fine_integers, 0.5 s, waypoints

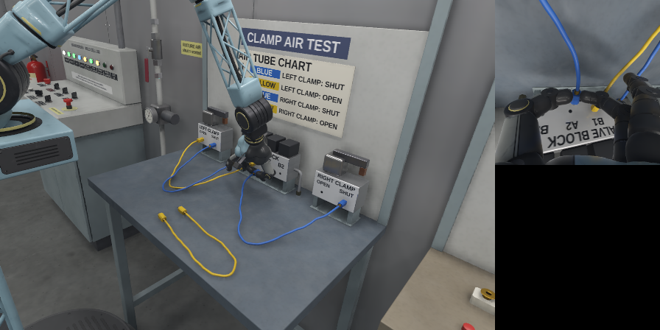R 693 -225 73, 36 26 -90, -17 96 21, 10, tips 0 -20 158, 30 91 178, 0 13 160, -30 90 178. Camera -48 -886 577, 66 62 -43, 70 -71 5
69303,-22538,7260,-1732,27294,3374,1000,0,-1981,15776,3034,9056,17790,0,1349,16001,-3034,9048,17769

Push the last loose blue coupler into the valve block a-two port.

72129,-22844,7460,-1737,27299,3372,0,0,-1158,15357,3034,9374,17636,0,39,15372,-3034,9361,17665
